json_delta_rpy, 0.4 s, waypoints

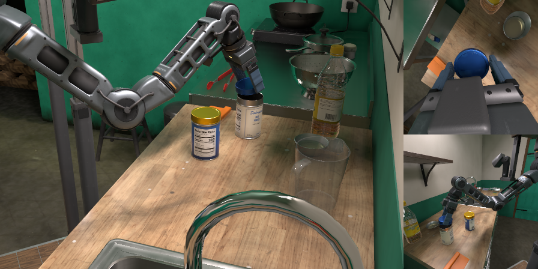R 373 683 169, -1 45 -89, 100 2 0, 83. Camera 1445 -39 645, -79 42 -45, 46 89 2

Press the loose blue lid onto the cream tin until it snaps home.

{"arm": {"position": {"x": 1.2, "y": 0.7, "z": -16.9}, "rotation": {"roll": 0.1, "pitch": 0.2, "yaw": -0.1}, "grip": 0.78}}
